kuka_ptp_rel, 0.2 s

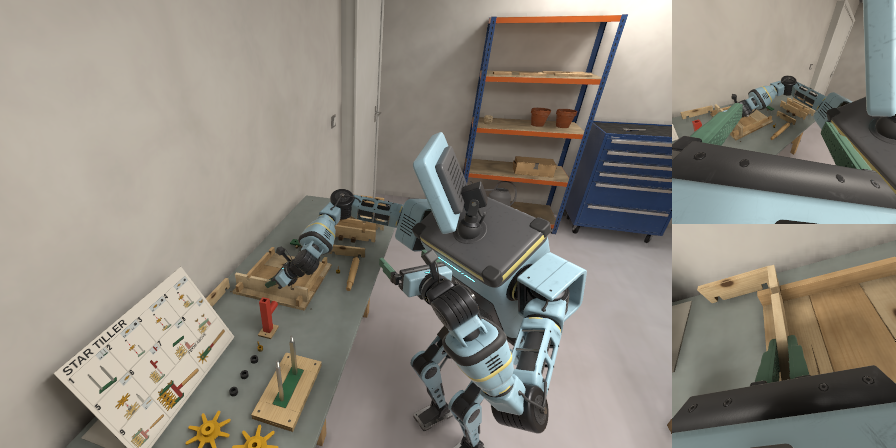R joints -44 130 59 93 -134 77 105, 654 -449 63, 50 -58 -64, -75 -66 0, 13. L joints 100 28 -23 102 -56 72 -26, 453 69 407, -18 -98 -7, -98 19 -3, 110. Torso joints 340. Base. Camera 976 642 927, -43 -76 -48, -87 50 -1

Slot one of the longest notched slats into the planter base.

R: PTP_REL {A1 -0.01, A2 -0.04, A3 -0.01, A4 0.04, A5 -0.19, A6 0.00, A7 0.25}
R: GRIP(34.6)
L: PTP_REL {A1 0.00, A2 0.03, A3 0.03, A4 0.08, A5 0.01, A6 -0.02, A7 0.05}
